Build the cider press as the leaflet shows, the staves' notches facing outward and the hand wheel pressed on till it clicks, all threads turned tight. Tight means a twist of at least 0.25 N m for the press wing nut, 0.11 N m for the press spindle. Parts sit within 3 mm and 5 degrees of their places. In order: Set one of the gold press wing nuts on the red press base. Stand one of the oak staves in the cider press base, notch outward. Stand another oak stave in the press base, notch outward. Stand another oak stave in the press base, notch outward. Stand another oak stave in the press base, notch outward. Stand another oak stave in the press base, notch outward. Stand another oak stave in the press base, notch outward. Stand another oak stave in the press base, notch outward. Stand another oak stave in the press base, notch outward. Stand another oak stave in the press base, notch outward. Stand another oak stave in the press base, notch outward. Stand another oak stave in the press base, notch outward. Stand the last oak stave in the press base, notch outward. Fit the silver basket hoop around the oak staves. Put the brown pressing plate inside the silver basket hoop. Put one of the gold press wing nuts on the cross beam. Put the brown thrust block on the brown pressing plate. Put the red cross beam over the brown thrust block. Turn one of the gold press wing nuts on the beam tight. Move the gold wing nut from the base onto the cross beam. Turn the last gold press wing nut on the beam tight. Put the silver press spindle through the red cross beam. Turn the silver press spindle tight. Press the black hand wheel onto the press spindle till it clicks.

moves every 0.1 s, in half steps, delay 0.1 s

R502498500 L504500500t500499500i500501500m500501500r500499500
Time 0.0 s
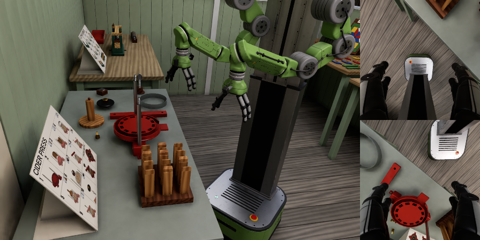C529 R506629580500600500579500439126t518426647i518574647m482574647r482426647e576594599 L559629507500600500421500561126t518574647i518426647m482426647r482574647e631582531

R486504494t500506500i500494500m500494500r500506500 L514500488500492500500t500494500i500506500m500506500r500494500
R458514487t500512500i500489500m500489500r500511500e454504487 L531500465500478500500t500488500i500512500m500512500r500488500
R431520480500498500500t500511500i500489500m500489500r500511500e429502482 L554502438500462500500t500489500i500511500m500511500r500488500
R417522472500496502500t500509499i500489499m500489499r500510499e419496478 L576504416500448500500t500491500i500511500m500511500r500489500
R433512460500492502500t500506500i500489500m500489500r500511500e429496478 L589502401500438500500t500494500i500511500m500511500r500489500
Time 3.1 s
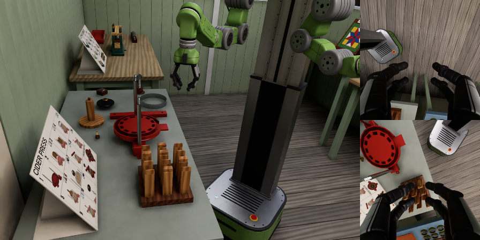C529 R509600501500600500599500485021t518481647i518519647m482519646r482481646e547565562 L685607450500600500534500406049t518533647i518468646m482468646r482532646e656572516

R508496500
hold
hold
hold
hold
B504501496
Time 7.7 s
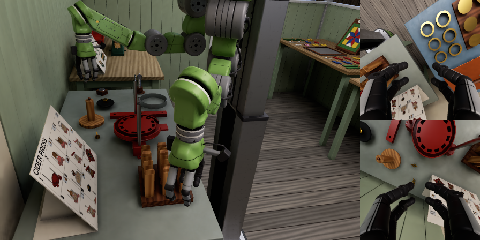C529 R407608526500600500566500425022t518481647i518519647m482519646r482481646e475572548 L509616374500600500466500406049t518533647i518468646m482468646r482532646e529579443

R504550502e500552500 L502548502e500550500
R502548504e498550500 L502546502e500550500
R502548504e498548500 L502546502e500550500
R500546502e498546500 L502546502e500548500
R502542502e498544500 L500542502e500544500
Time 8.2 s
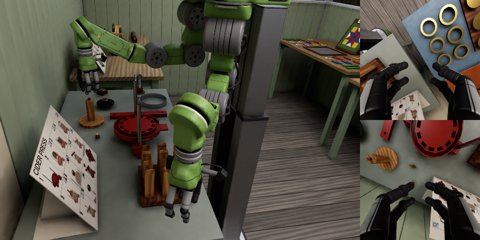C529 R407621526500600500566500425022t518481647i518519647m482519646r482481646e475585549 L509629374500600500466500406049t518533647i518468646m482468646r482532646e529592443

R502540502e498542500 L500540502e500542500
R502538502e498540500 L502538502e500540500
R502532502e498534500 L502532502e498536498
R502520502e498524500 L502520502e498526498
Le500510500
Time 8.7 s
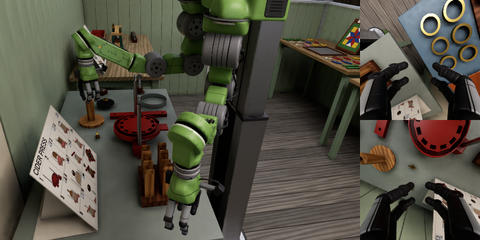C529 R407631526500600500566500425022t518481647i518519647m482519646r482481646e475596549 L509639374500600500466500406049t518533647i518468646m482468646r482532646e529603443

Re498502498 Le498502500
hold
hold
hold
R488520498e492506498
R474546497e482518495 Le500498500
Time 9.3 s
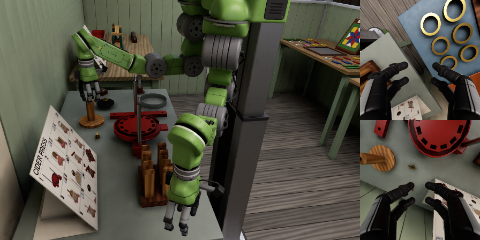C529 R407631526500600500566500425022t518481647i518519647m482519646r482481646e475597549 L509639374500600500466500406049t518533647i518468646m482468646r482532646e529604443

R456576493
R444594490
R436606488
R436608488
R442598490
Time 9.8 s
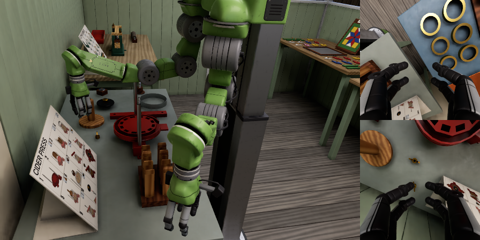C529 R395651524501600501566500425022t518481647i518519647m482519647r482481646e466605546 L509639374500600500466500406049t518533647i518468646m482468646r482532646e529604443

R452582491
R464560493
R476540497
R488518498
R498506502
